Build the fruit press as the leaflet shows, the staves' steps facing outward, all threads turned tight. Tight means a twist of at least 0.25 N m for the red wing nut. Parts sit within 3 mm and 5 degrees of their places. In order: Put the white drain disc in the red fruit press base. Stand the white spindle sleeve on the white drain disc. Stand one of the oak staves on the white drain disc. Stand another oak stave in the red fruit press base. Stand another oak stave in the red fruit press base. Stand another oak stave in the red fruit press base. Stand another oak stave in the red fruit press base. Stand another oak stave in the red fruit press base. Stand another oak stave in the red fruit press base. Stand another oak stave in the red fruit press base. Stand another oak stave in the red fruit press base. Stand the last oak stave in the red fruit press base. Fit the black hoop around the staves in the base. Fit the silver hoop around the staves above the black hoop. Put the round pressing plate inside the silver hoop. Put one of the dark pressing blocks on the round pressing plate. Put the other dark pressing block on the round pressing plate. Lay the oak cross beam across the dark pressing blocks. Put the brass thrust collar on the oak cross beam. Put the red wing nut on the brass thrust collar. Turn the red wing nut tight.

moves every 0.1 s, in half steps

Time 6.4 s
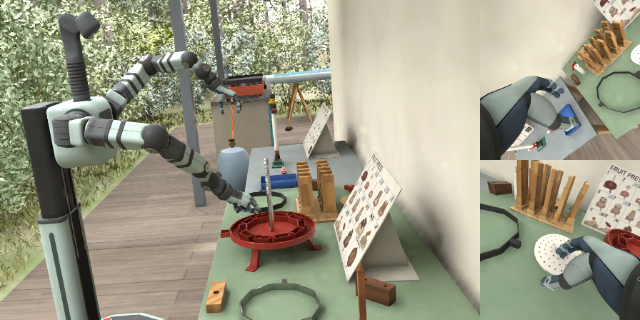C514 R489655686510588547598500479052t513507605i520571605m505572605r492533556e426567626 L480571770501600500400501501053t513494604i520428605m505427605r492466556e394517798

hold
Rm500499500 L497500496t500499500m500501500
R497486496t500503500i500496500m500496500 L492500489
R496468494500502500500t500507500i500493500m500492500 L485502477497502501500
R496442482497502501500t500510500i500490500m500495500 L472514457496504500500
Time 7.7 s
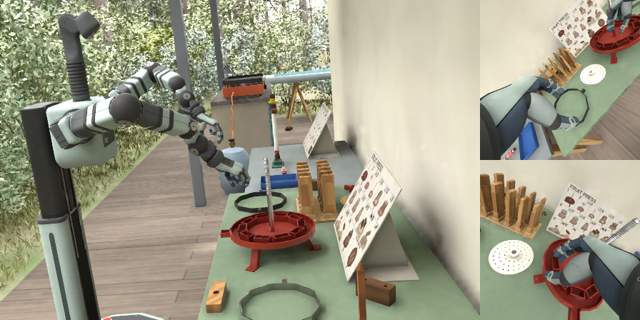C514 R487618650510594533596500473030t513518605i520561605m505561605r492534556e413537600 L458596731496598479403501523052t513493604i520428605m505428605r492466556e399526800

R489436392487506504500r500499500 L447572413481520506500e545550487
R489438389486506506500 L448576416481520506500e547556481
R489440387486506506500 L452580418481520506500e549556473
R490440390487506504500 L454586423483518507500e550570471
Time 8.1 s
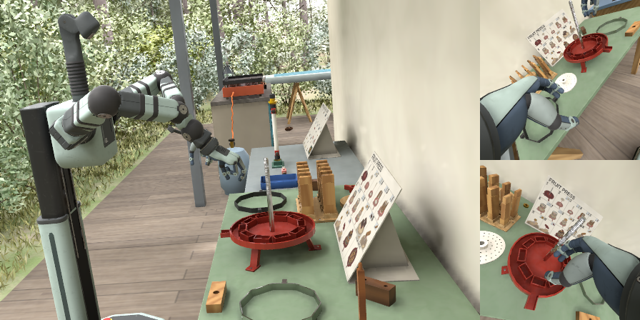C514 R485606629508597524595500469030t513518605i520561605m505561605r492534556e401530591 L449610714489594468406500535052t513493604i520428605m505428605r492466556e408536796

R490442390487506504500 L457592429483516507500e547580468
R490442390487506504500 L463594441486514506500e538582470
R489442387487506504500 L470596453488512505500
R489440389487504504500 L478582469492510503500
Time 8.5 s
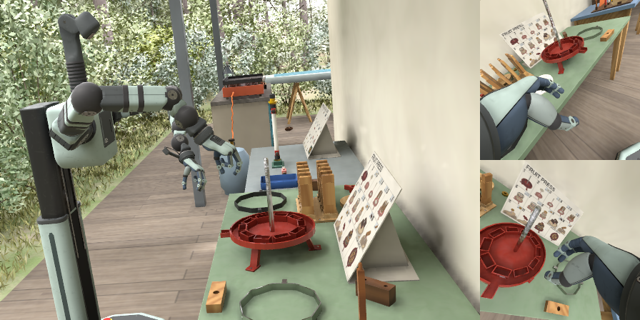C514 R483592601505599513593500465030t513518605i520561605m505561605r492533556e392527586 L440633698478589459412500547052t513493604i520428605m505428605r492466556e417554789

R489440389487504504500 L487564485495506502500
R489442389488506505500 L494542495496504500500
R489444389488506505500 L497524501
R489450396489504504500e509494509 L499512502
